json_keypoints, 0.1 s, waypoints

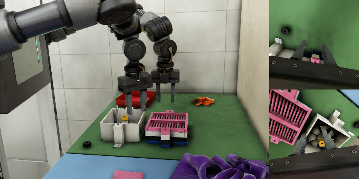R 468 33 105, 0 0 -100, -83 -55 0, 44. L 582 206 82, 0 0 -100, 99 -17 0, 44. Base. Camera 500 -850 419, -4 96 -27, 100 3 -5
{"right": {"points": [467.8, 32.2, 225.0, 494.5, 50.2, 105.1, 441.4, 14.8, 104.9]}, "left": {"points": [582.1, 206.5, 202.3, 613.7, 200.9, 82.3, 550.8, 211.8, 82.3]}, "base": [0.0, 0.0, 0.000]}

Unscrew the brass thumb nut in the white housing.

{"right": {"points": [439.0, 56.3, 228.2, 470.7, 52.4, 108.2, 407.4, 60.7, 108.2]}, "left": {"points": [581.6, 205.5, 202.3, 613.7, 199.9, 82.5, 550.7, 210.7, 82.2]}}
